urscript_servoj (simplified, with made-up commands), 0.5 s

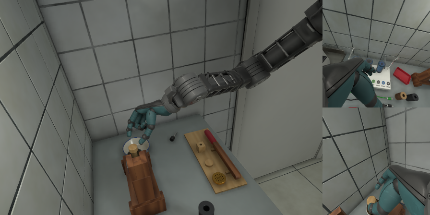R joints 27 30 -26 96 1 -66 105, 692 -280 237, 61 36 -71, 50 -87 -1, 25, tips 15 19 124, 15 74 125, 7 44 74, -10 40 66. L joints 34 50 -13 114 69 -90 71, 526 249 382, -10 -67 -74, -88 -29 38, 96, tips 15 12 123, 21 -106 124, 4 -106 125, -13 -107 122. Torso joints 534. Base. Camera 713 205 648, -19 -81 -55, -95 29 -10
right: servoj([0.4778, 0.5320, -0.4559, 1.6722, 0.0218, -1.1520, 1.8352])
right: rq_move(189)
right: set_thumb([0.015, 0.019, 0.124])
right: set_index([0.015, 0.074, 0.125])
right: set_middle([0.007, 0.044, 0.074])
right: set_ring([-0.010, 0.040, 0.066])
left: servoj([0.5862, 0.8744, -0.2267, 1.9814, 1.2116, -1.5784, 1.2388])
left: rq_move(0)
left: set_thumb([0.015, 0.012, 0.123])
left: set_index([0.021, -0.106, 0.124])
left: set_middle([0.004, -0.106, 0.125])
left: set_ring([-0.013, -0.107, 0.122])
set_torso([0.534])
set_base([0.000, 0.000, 0.0000])

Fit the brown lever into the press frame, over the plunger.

right: servoj([0.4760, 0.5384, -0.4493, 1.6884, 0.0308, -1.1650, 1.8292])
right: rq_move(181)
right: set_thumb([0.015, 0.016, 0.125])
right: set_index([0.015, 0.079, 0.126])
right: set_middle([0.006, 0.044, 0.078])
left: servoj([0.5870, 0.8745, -0.2271, 1.9810, 1.2116, -1.5792, 1.2387])
set_base([0.000, 0.000, -0.0001])
